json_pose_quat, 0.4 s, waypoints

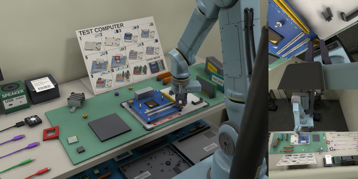R 383 -47 54, 0 0 -100, -45 -89 0, 16. Base. Camera -257 564 625, 73 -46 -50, -55 -84 -2
{"arm": {"position": [0.383, -0.047, 0.054], "rotation": [0.001, 0.972, -0.233, 0.000], "gripper": 0.016}, "base": [0.000, 0.000, 0.000]}

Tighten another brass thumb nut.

{"arm": {"position": [0.388, -0.053, 0.054], "rotation": [0.001, 0.778, -0.628, -0.001], "gripper": 0.010}}
